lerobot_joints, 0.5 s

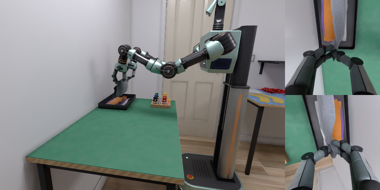R joints 53 -16 65 -6 -100 13, 697 -80 198, 31 13 -94, 95 -9 30, 0, tips 0 -6 142, 12 7 145, -12 8 145. L joints 56 -9 61 4 -99 1, 714 116 199, 29 -18 -94, -95 9 -31, 0, tips 0 6 143, 12 -5 145, -12 -6 145. Torso joints 669. Base. Camera 352 1173 386, 16 -96 -24, -98 -17 2
{"right_j1.pos": 52.7, "right_j2.pos": -15.8, "right_j3.pos": 65.5, "right_j4.pos": -5.8, "right_j5.pos": -99.7, "right_j6.pos": 13.0, "right_grip.pos": 0, "right_thumb_x.pos": 0.0, "right_thumb_y.pos": -5.9, "right_thumb_z.pos": 142.1, "right_index_x.pos": 11.5, "right_index_y.pos": 6.5, "right_index_z.pos": 144.5, "right_middle_x.pos": -11.5, "right_middle_y.pos": 8.2, "right_middle_z.pos": 144.6, "left_j1.pos": 56.0, "left_j2.pos": -8.8, "left_j3.pos": 60.6, "left_j4.pos": 3.8, "left_j5.pos": -98.8, "left_j6.pos": 1.0, "left_grip.pos": 0, "left_thumb_x.pos": 0.0, "left_thumb_y.pos": 5.9, "left_thumb_z.pos": 142.7, "left_index_x.pos": 11.5, "left_index_y.pos": -5.1, "left_index_z.pos": 144.8, "left_middle_x.pos": -11.5, "left_middle_y.pos": -6.1, "left_middle_z.pos": 144.8, "t1.pos": 668.5, "forward.pos": 0.0, "left.pos": 0.0, "turn_left.pos": 0.0}

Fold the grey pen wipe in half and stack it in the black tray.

{"right_j1.pos": 52.6, "right_j2.pos": -15.8, "right_j3.pos": 65.7, "right_j4.pos": -5.9, "right_j5.pos": -99.8, "right_j6.pos": 13.0, "right_grip.pos": 0, "right_thumb_x.pos": 0.0, "right_thumb_y.pos": 11.0, "right_thumb_z.pos": 132.2, "right_index_x.pos": 11.5, "right_index_y.pos": -7.4, "right_index_z.pos": 137.9, "right_middle_x.pos": -11.5, "right_middle_y.pos": -5.7, "right_middle_z.pos": 138.4, "left_j1.pos": 56.0, "left_j2.pos": -8.8, "left_j3.pos": 60.7, "left_j4.pos": 3.8, "left_j5.pos": -98.8, "left_j6.pos": 1.0, "left_grip.pos": 0, "left_thumb_x.pos": 0.0, "left_thumb_y.pos": -11.4, "left_thumb_z.pos": 133.2, "left_index_x.pos": 11.5, "left_index_y.pos": 10.6, "left_index_z.pos": 136.8, "left_middle_x.pos": -11.5, "left_middle_y.pos": 8.8, "left_middle_z.pos": 137.6, "t1.pos": 668.5, "forward.pos": -1.7, "left.pos": -12.5, "turn_left.pos": -0.2}
